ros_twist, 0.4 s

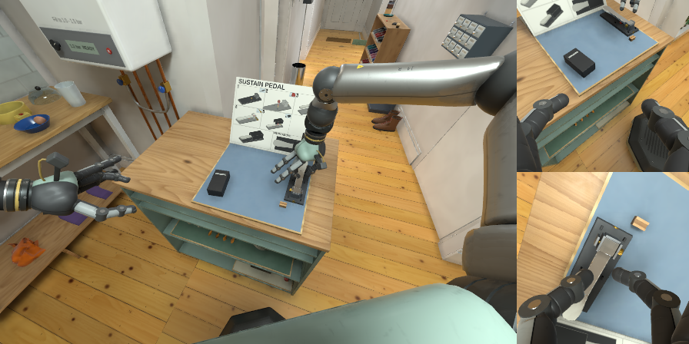R 530 -253 130, -4 5 -100, -4 100 5, 19, tips 0 -19 145, 23 102 129, 0 18 147, -23 102 129. L 462 251 249, 30 -77 -57, -94 -33 -4, 80, tips 0 52 145, 23 -101 131, 0 -45 147, -23 -101 131. Head -11 48. Camera 132 -14 630, 65 -13 -75, -20 -98 0

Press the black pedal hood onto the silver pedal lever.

right_twist: {linear: {x: -0.065, y: -0.111, z: 0.029}, angular: {x: 0.09, y: 0.41, z: -1.25}}
right_gripper: {position: 0.019}
right_thumb: {thumb_x: 0.000, thumb_y: 0.000, thumb_z: 0.000}
right_index: {index_x: 0.000, index_y: 0.000, index_z: 0.000}
right_middle: {middle_x: 0.000, middle_y: 0.000, middle_z: 0.000}
right_ring: {ring_x: 0.000, ring_y: 0.000, ring_z: 0.000}
left_twist: {linear: {x: 0.098, y: -0.162, z: -0.137}, angular: {x: 0.05, y: 0.07, z: 0.38}}
left_gripper: {position: 0.074}
left_thumb: {thumb_x: 0.000, thumb_y: -0.005, thumb_z: -0.002}
left_index: {index_x: 0.000, index_y: -0.002, index_z: -0.004}
left_middle: {middle_x: 0.000, middle_y: -0.028, middle_z: 0.002}
left_ring: {ring_x: 0.000, ring_y: -0.002, ring_z: -0.004}
head: {pan: 0.00, tilt: 0.00}
